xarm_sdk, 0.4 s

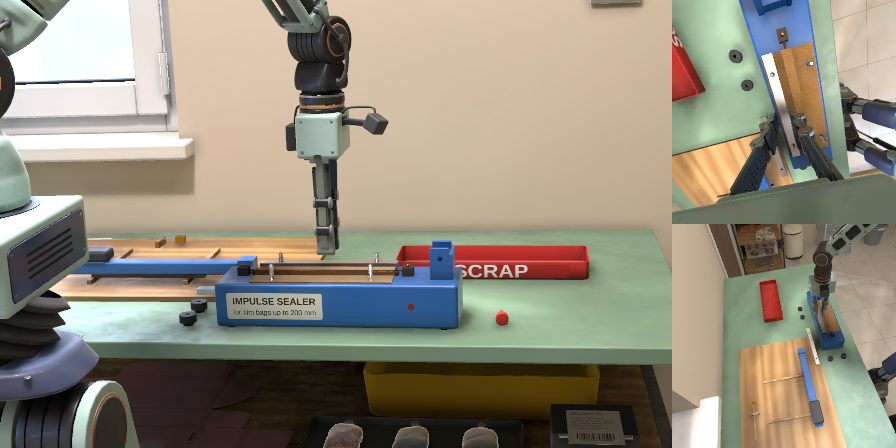R 417 -332 112, -1 1 -100, -100 2 1, 21. Base. Camera -1110 -613 504, 96 17 -23, 16 -99 -5
arm.set_servo_cartesian([416.9, -332.0, 111.7, 179.6, 0.4, -91.0])
arm.set_gripper_position(132)
base.move(0.0, 0.0, 0.0)

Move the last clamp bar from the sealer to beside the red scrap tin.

arm.set_servo_cartesian([417.7, -331.9, 93.2, 180.1, 0.5, -91.0])
base.move(0.0, -0.1, 0.0)
